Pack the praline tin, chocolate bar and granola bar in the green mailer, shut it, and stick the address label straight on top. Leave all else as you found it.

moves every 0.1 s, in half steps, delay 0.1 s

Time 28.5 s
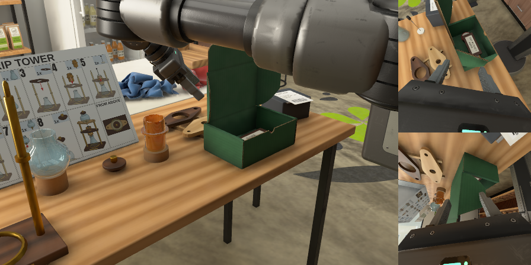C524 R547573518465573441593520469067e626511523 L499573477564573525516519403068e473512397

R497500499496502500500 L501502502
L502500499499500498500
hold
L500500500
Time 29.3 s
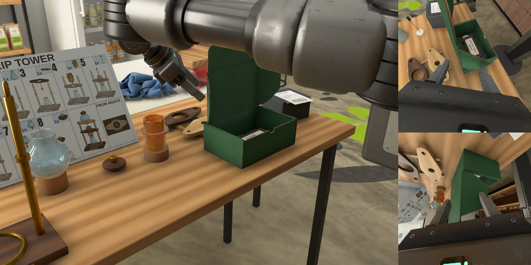C524 R546573517465571438593518468067e622512522 L500573478566571524516518403068e475514400

R495500462 L537502498
R490500467500500500488 L534498506500500500487
R487498473 L529498510
R482496478500500500491 L525498514500500500491
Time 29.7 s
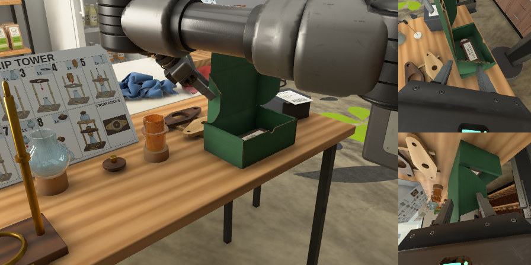C524 R545573510465571438593518468055e625514523 L507574478566571525517518403055e473517398

R479496484 L520498517
R476498487500502500491 L517498521502496499491
R476500487498506501500 L515498522502492499500
R486506480499508503500 L519504511502492499500
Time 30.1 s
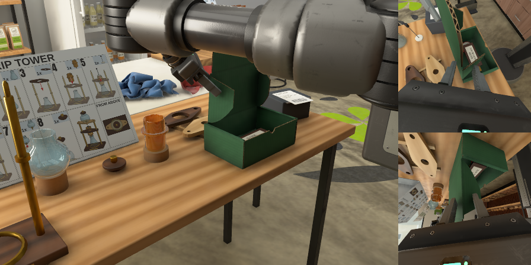C524 R541573507465571439593518468038e623515523 L511573481566571526519518403038e475517400

R505514475499506503500 L524512490
R522520471503502505500 L528522475505498502500
R525526470509500509500 L526526472511498508500
R523528471519500515500e565528515 L523528471519500515500
